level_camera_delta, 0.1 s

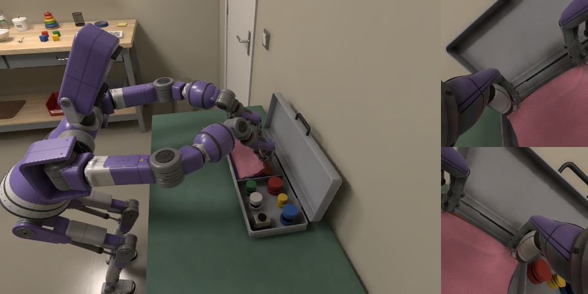R 176 741 816, 12 99 2, 98 -12 17, 0, tips 15 40 123, 24 53 125, 6 55 124, -10 43 56. L 148 743 984, 12 99 2, -98 12 -17, 0, tips 15 -41 123, 23 -52 125, 6 -51 124, -10 -43 56. Base. Camera 1613, 0 64 77, 100 0 0

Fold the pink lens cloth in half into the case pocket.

R504505501501500499500t501507498i499495498m500497499r500499501 L504504501500500499500t501492497i499505498m501502499r500500500 B500500500
